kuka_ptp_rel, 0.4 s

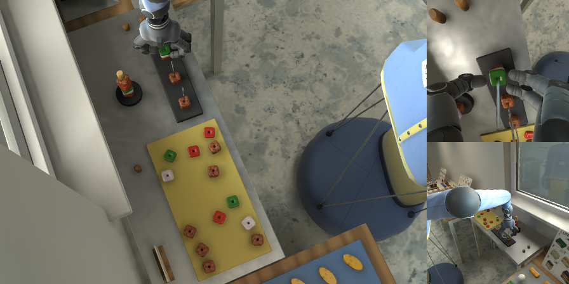R joints 113 45 -127 104 -67 10 -27, 761 -349 54, 0 0 -100, -99 14 0, 37, tips 0 -31 159, 15 29 160, -15 27 160. Torso joints 623. Base. Camera 717 325 1342, -4 -28 -96, -99 15 0

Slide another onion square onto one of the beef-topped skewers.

PTP_REL {A1 0.47, A2 0.06, A3 0.19, A4 0.12, A5 -0.45, A6 0.36, A7 0.02}
GRIP(40.6)
